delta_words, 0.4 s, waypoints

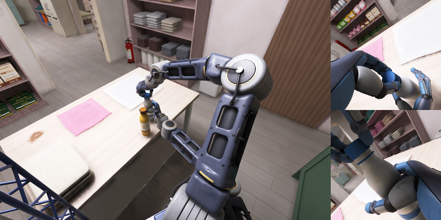R -114 580 648, -92 6 39, 39 0 92, 64, tips 13 1 105, 18 77 105, 3 78 105, -10 78 102. L -96 495 635, 7 98 19, 94 0 -33, 21, tips 15 -21 104, 15 -54 105, 2 -54 105, -9 -36 47. Camera 1397, 0 69 73, 100 0 0

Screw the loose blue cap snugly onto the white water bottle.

R right 0 close 34t500519500i500483500m500481500r500481500 L right 1 down 1 cw 1 close 15t502460479i502523491m501522489r500500501
